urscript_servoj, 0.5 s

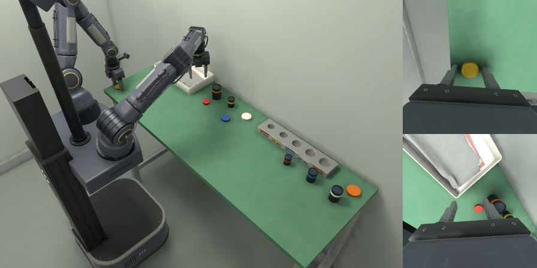R joints -5 60 27 58 -43 79 -19, 601 -55 966, 0 0 -100, 82 -58 0, 62. L joints -3 24 -19 132 -31 24 15, 319 268 864, 0 0 -100, 0 -100 0, 58. Torso joints 530. Base. Camera -307 -1140 2002, 45 53 -72, 75 -66 -2
servoj([-0.0957, 1.0386, 0.4789, 1.0141, -0.7484, 1.3701, -0.3347]) # right
rq_move(112) # right
servoj([-0.0556, 0.4182, -0.3255, 2.3017, -0.5407, 0.4132, 0.2558]) # left
rq_move(120) # left
set_torso([0.530])
set_base([0.000, 0.000, 0.0000])

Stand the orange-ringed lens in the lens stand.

servoj([-0.0727, 1.0288, 0.4092, 0.9609, -0.6932, 1.3744, -0.0802]) # right
servoj([-0.0543, 0.4160, -0.3249, 2.3020, -0.5400, 0.4137, 0.2542]) # left
rq_move(212) # left
